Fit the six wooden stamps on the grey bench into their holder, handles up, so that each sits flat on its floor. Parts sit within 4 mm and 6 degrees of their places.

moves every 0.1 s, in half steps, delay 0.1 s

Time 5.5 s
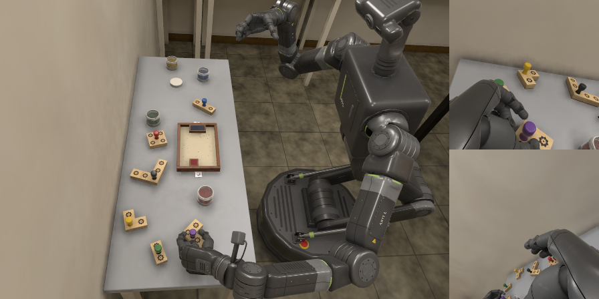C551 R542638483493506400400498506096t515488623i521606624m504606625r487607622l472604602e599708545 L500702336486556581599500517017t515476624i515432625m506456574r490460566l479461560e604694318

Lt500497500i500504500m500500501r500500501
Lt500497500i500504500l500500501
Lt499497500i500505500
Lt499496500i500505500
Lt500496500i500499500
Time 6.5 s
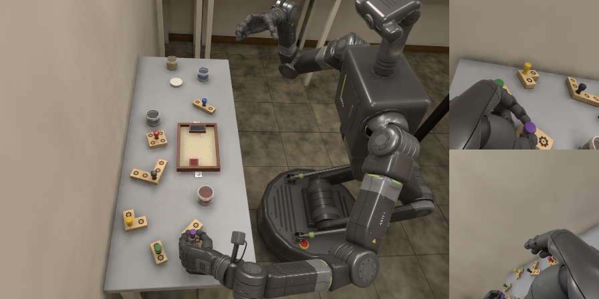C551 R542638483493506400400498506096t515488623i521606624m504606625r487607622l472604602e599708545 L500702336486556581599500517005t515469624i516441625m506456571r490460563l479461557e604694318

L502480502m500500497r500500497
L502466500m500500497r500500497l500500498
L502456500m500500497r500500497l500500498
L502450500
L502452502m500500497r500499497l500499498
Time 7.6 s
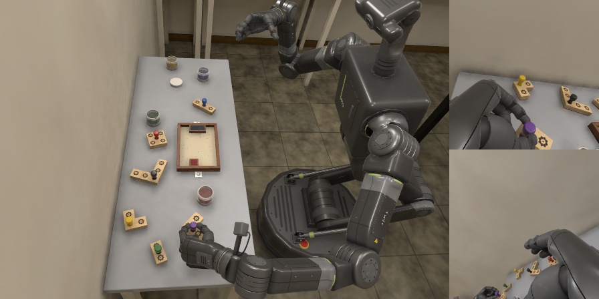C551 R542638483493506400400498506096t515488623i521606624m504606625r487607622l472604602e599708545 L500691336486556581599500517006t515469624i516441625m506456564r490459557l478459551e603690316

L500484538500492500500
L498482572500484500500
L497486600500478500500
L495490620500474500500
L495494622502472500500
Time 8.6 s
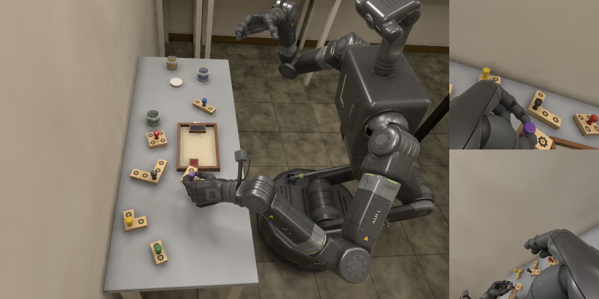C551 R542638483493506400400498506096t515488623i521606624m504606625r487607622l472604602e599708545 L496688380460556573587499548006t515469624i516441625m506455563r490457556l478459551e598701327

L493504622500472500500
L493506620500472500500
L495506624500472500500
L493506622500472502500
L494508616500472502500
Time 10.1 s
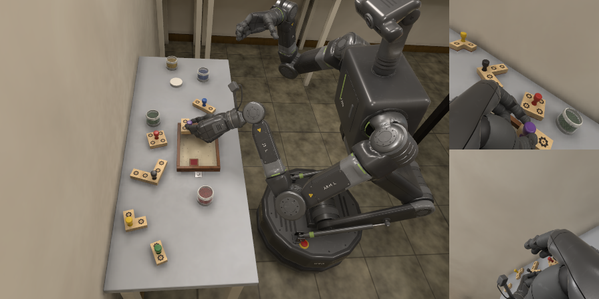C551 R542638483493505400400498506096t515488623i521606624m504606625r487607622l472604602e599708545 L492693430435556552562499578006t516469624i516441625m506455563r490457556l478459551e576711371

L500498496
L501500494
hold
hold
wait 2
L502500498498498504500
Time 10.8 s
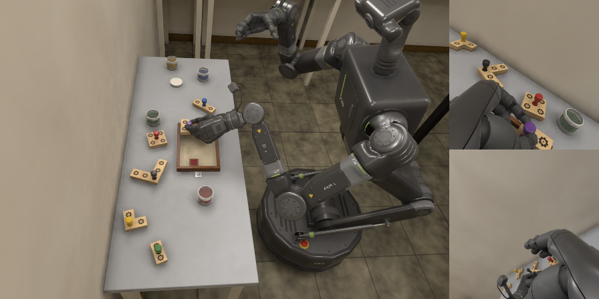C551 R542638483493505400400498506096t515488623i521606624m504606625r487607622l472604602e599708545 L492694429435556552562499578006t516469624i516441625m506455563r490457556l478459551e576712370

L502504498495498508500
L502508498
L502510498
L502510498
L502510498
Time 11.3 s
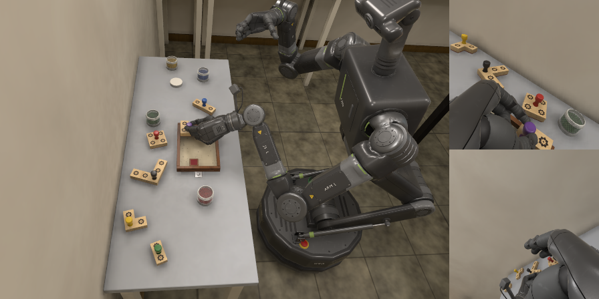C551 R542638483493505400400498506096t515488623i521606624m504606625r487607622l472604602e599708545 L492696429433555550561503579006t516469624i516441625m506455563r490457556l478459551e578713370

L502508498
L502508498
L500508498
L500506500
L500504500t501486496
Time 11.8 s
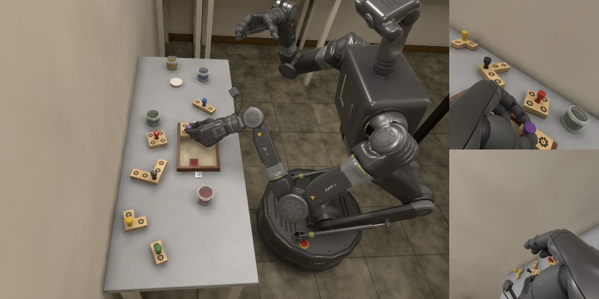C551 R542638483493505400400498506096t515488623i521606624m504606625r487607622l472604602e599708545 L492698429433555550561503579006t516469624i516441625m506455563r490457556l478459551e579714370

L502504502
hold
L502502500
hold
hold
hold
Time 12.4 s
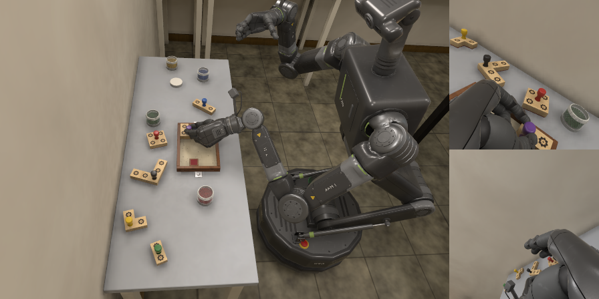C551 R542638483493505400400498506096t515488623i521606624m504606625r487607622l472604602e599708545 L492699430433555550561503579008t515470624i516439626m506455563r490457556l478459551e579714370

Lt500493498i501507498
Lt500501500i500501500
Li500499500
Lt500501500i500499500
Lt500502500i500498500
Lt500503500i500497500
Lt500506500i499493499m500501504r500502504l500500502
Lt500503500r500501503l500501503
Lm500501508r500502507l501502506
Li500499500m500500505r500501505
L503494492t500501500i500499500m500499504r500500504l500500503
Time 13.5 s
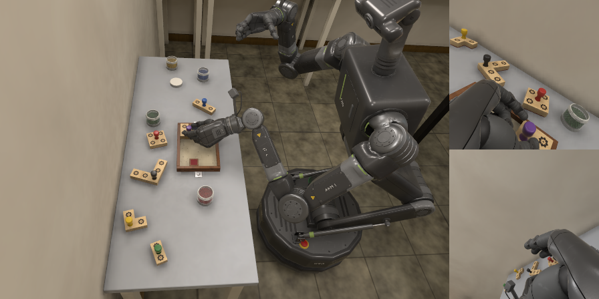C551 R542638483493505400400498506096t515488623i521606624m504606625r487607622l472604602e599708545 L492699430433555550561503579016t515475624i515431625m507456569r490459562l479460556e579714370

L502488478m500500502r500500502l500500502
L503482452500496500500t500505500i500495500m500500502r500500502l500500502e499492468
L500478422500494500500m500500502e506490448
L499478397500492500500t500506500i500495500m500500502e513488435
L497480383500490498500t500509500i500492500r500501501e520488428
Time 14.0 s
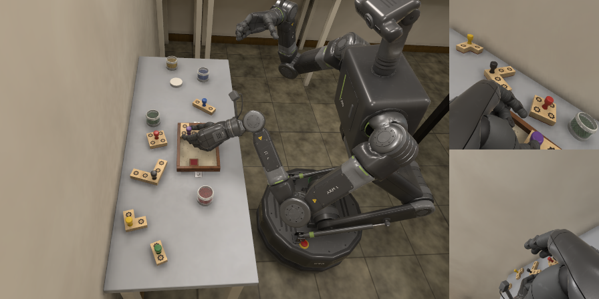C551 R542638483493505400400498506096t515488623i521606624m504606625r487607622l472604602e599708545 L492696419432555548559503581023t515480624i515427625m507456573r490459565l479460559e581713361

L497482381500490498500t500509500i500492500e524486428
L495484379500490500500t500506500e528484429
L495486377500490500500e530484427
L495488377500490500500e532482431
L493488379500490500500e533478435
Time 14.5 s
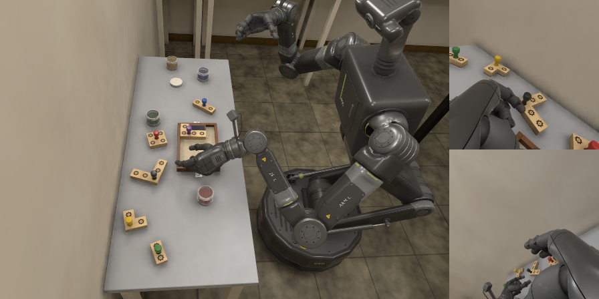C551 R542638483493505400400498506096t515488623i521606624m504606625r487607622l472604602e599709545 L490693391429555543553502585036t515489624i515418625m507456574r490460566l479460559e587709344

L493486381500490500500e535476439
L495490379500490498500e534474441
L495490379500490498500e532474445
L493492379500488500500e532472447
R502498500 L491490380500488500500
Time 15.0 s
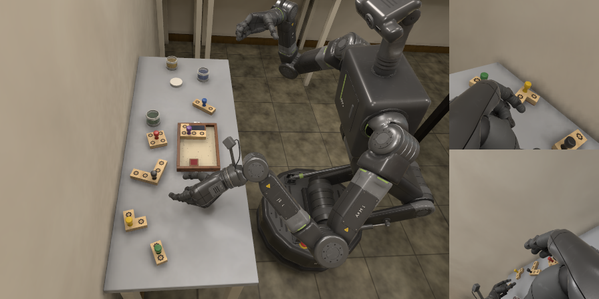C551 R542638483493505400400498506096t515488623i521606624m504606625r487607622l472604602e599708545 L488691362426556537546501589037t515489624i515418625m507456574r490460566l479460559e596703330

L493492381500490500500
L493492379500490500500
L494494387500490500500e524472466
L493494399500490500500e517472472
L493496419500492500500
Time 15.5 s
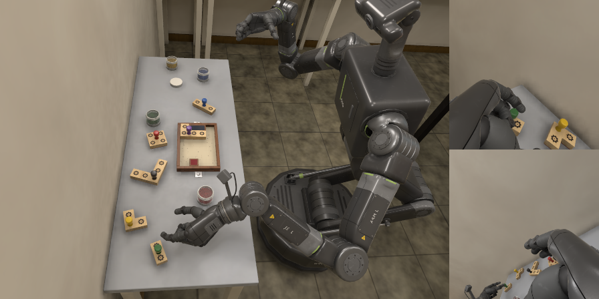C551 R543638483493506400400498506096t515488623i521606624m504606625r487607622l472604602e599708545 L486690333423556531538501592037t515489624i515418625m507456574r490460566l479460559e602696321

L494500443
L497500470500498500500
hold
L502496498500498500500
hold
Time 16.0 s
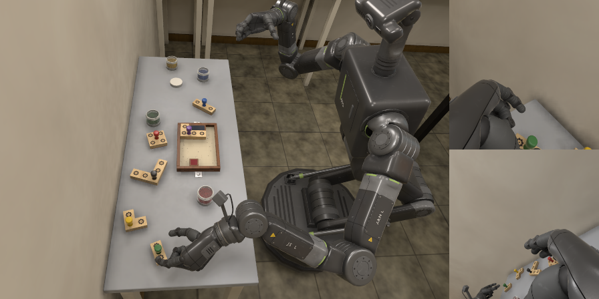C551 R542638483493506400400498506096t515488623i521606624m504606625r487607622l472604602e599708545 L484690323422556529536500593037t515489624i515418625m507456574r490460566l479460559e603695319

hold
hold
hold
L502498504
hold
L502498504
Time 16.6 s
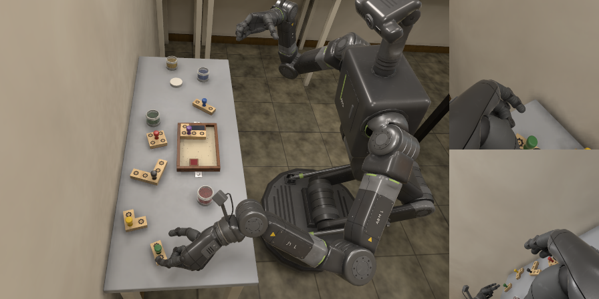C551 R542638483493506400400498506096t515488623i521606624m504606625r487607622l472604602e599708545 L484690323422556529535500594037t515489624i515418625m507456574r490460566l479460559e602695320

hold
L502496502
hold
L502498502t500497500i500502500
L498506502t500495500i500504500
L493518505t500497500i500502500
L487532507t500495500i500505500
L481540510i500505500
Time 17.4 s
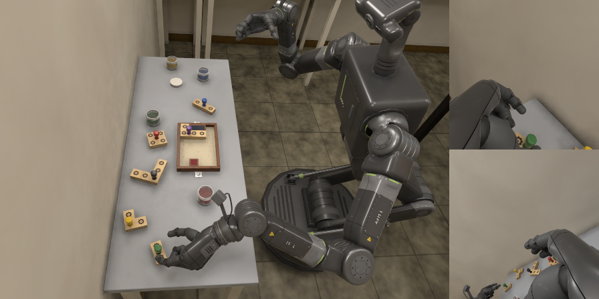C551 R542638483493506400400498506096t515488623i521606624m504606625r487607622l472604602e599708545 L483692324422556529535500594031t515485624i515421625m507456574r490460566l479460559e602696321

L481540508t500496500
L483534508t500496500i500504500
L489524505t500496500i500504500
L496514504t500496500i500504500
L500504502t500496500i500504500
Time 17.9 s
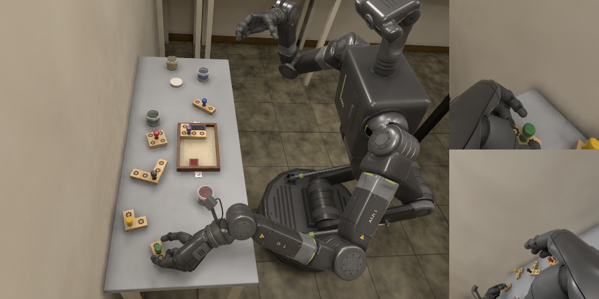C551 R542638483493506400400498506096t515488623i521606624m504606625r487607622l472604602e599708545 L479701325422556529535500594021t515479624i515428625m507456574r490460566l479460559e600700325

Lt500496500r500500499
Lt500499500i500500501r500499500
Lt500497500i500502500
Lt500493498i501508498m500500498r500500498l500500499
Lt500496500i500505500m500500501r500501500l500501500
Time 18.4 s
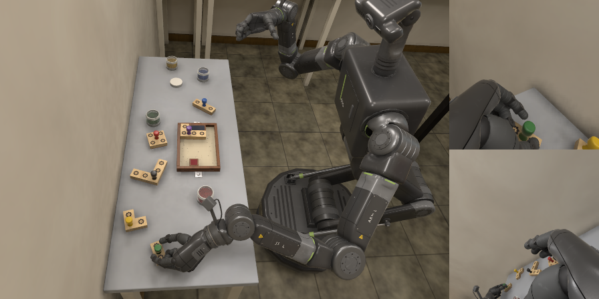C551 R542638483493506400400498506096t515488623i521606624m504606625r487607622l472604602e599708545 L479702326422556529535500594013t515473624i515433625m507456573r490459566l478460559e600700325

Lt500497500i500503500r500500501
Li500502501r500500501
Lt500497500i500504500
Lt499497500i500504500
Lt499496500i500505500
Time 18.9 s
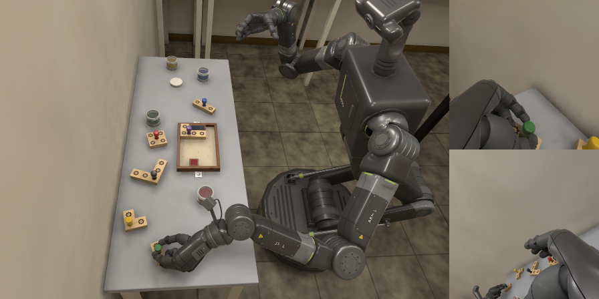C551 R542638483493506400400498506096t515488623i521606624m504606625r487607622l472604602e599708545 L479701326422556529535500594007t515469624i515438626m507456575r490460566l478461559e600700325

Lt500497499i500505499m500500499
Lt501491497i502510496m500500497r500500497l501499498
Lt502486495i503514494
L502492500i502512496m500500497r500500497l501499497
L502482500i502513496m500500497r500500497
L502466500m500500497r500500497l500500498
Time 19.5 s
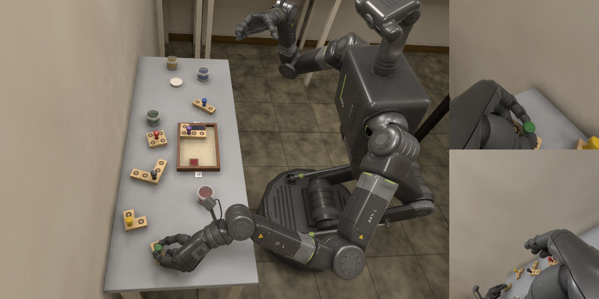C551 R542638483493506400400498506096t515488623i521606624m504606625r487607622l472604602e599708545 L479701326422556529535500594005t515468624i516440625m507456571r490460563l479460556e600700325

L502456500m500500497r500500497l500500498e489480491
L500450500
L502452500m500500497r500499497l500499498
L502466502
Lm500500497l500499498
